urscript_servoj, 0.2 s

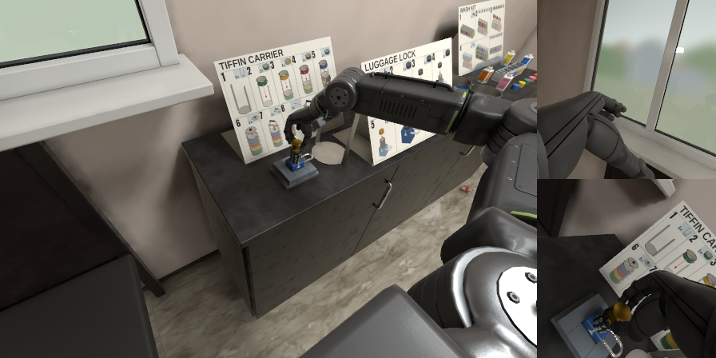R joints 94 79 -98 101 85 -49 8, 528 -389 118, 0 0 -100, 96 27 0, 22, tips 13 22 104, 20 56 105, 5 55 105, -8 36 47, -18 35 42. L joints 74 114 -13 131 90 -65 98, 339 358 528, 80 -39 -46, -57 -75 -34, 81, tips 13 10 103, 18 -89 104, 3 -89 105, -11 -90 102, -24 -88 86. Torso joints 680. Base. Head -32 46. Camera 120 -43 525, 59 -37 -72, -53 -85 0
servoj([1.6419, 1.3817, -1.7124, 1.7579, 1.4886, -0.8555, 0.1379]) # right
rq_move(187) # right
set_thumb([0.013, 0.022, 0.104]) # right
set_index([0.020, 0.056, 0.105]) # right
set_middle([0.005, 0.055, 0.105]) # right
set_ring([-0.008, 0.036, 0.047]) # right
set_little([-0.018, 0.035, 0.042]) # right
servoj([1.2963, 1.9866, -0.2260, 2.2811, 1.5687, -1.1369, 1.7145]) # left
rq_move(0) # left
set_thumb([0.013, 0.010, 0.103]) # left
set_index([0.018, -0.089, 0.104]) # left
set_middle([0.003, -0.089, 0.105]) # left
set_ring([-0.011, -0.090, 0.102]) # left
set_little([-0.024, -0.088, 0.086]) # left
set_torso([0.680])
set_base([0.000, 0.000, 0.0000])
set_head([-0.5575, 0.8043])

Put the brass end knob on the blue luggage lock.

servoj([1.6423, 1.3833, -1.7121, 1.7605, 1.4865, -0.8554, 0.1400]) # right
rq_move(233) # right
set_thumb([0.014, 0.039, 0.099]) # right
set_index([0.019, 0.047, 0.102]) # right
set_middle([0.005, 0.048, 0.103]) # right
set_ring([-0.009, 0.035, 0.047]) # right
servoj([1.2985, 1.9873, -0.2272, 2.2815, 1.5698, -1.1370, 1.7141]) # left
set_head([-0.5563, 0.8038])
